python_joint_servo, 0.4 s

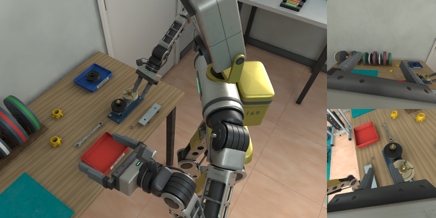R joints 32 93 -68 136 -127 19 14, 341 -233 121, 51 50 -70, 70 -71 0, 45. L joints 24 51 38 130 -91 75 -11, 393 307 500, 84 -53 -7, -53 -81 -24, 110. Torso joints 445. Base. Camera 257 646 1069, -2 -63 -77, -100 4 0
right.servo_j([0.554, 1.631, -1.182, 2.381, -2.219, 0.327, 0.251])
right.gripper.move(0.045)
left.servo_j([0.411, 0.884, 0.657, 2.278, -1.580, 1.317, -0.200])
left.gripper.move(0.110)
torso.move(0.445)
base.move(0.000, 0.000, 0.000)

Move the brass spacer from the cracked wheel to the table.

right.servo_j([0.588, 1.629, -1.109, 2.263, -2.046, 0.351, 0.209])
